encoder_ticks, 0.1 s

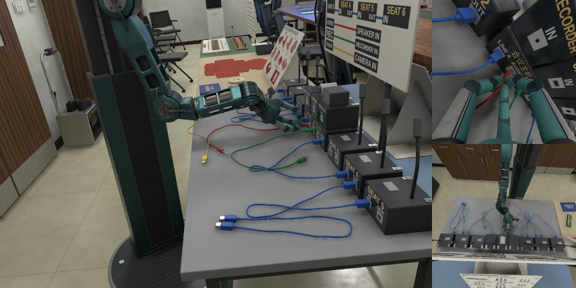R joints -58 9 93 42 -75 37, 280 482 36, 34 76 -55, 92 -16 35, 6, tips 0 -11 153, 9 5 152, -10 6 153. Torso joints 648. Base. Camera 1131 -271 508, -81 40 -43, 49 87 -10
1390,2147,3104,2526,1200,2472,6,0,-11,153,9,5,152,-10,6,153,648,0,0,2048

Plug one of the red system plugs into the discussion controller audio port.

1378,2162,3088,2500,1213,2471,0,0,-7,151,6,3,150,-4,3,150,648,0,0,2048
